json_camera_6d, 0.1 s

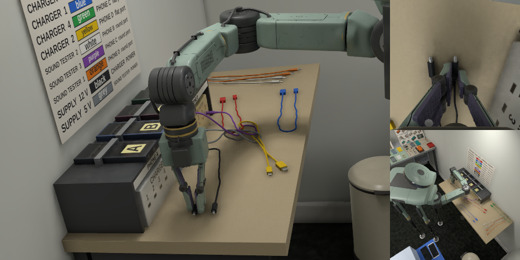R 0 141 1096, 17 91 38, -98 10 19, 9. Base. Camera 1360, -17 -91 -38
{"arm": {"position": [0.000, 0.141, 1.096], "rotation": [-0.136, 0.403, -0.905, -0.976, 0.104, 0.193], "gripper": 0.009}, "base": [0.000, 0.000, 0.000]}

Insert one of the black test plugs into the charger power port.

{"arm": {"position": [0.000, 0.139, 1.095], "rotation": [-0.136, 0.403, -0.905, -0.976, 0.103, 0.193], "gripper": 0.000}, "base": [0.000, 0.000, 0.000]}
